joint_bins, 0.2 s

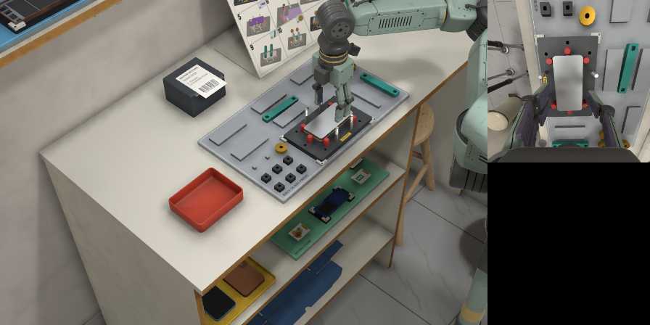R joints 65 107 -73 119 113 -96 -30, 621 -12 942, 0 0 -100, 100 -4 0, 64. Torso joints 603. Base. Camera -126 984 2080, 50 -46 -73, -72 -69 -5

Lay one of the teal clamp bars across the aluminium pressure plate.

145 133 128 125 132 130 160 68 127 128 128 128
